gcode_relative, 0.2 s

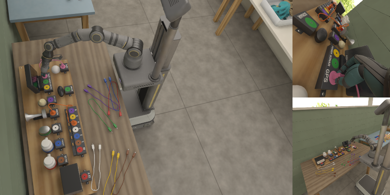R 664 -53 63, 20 -8 -98, 50 87 3, 2, tips 8 28 104, 14 48 105, 5 37 53. Base. Camera 534 959 1556, -29 -40 -87, -93 31 17

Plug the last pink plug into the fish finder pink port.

G91 G1 X-0.6 Y-0.1 Z1.6 A0.1 B-0.2 C0.0 S0.0
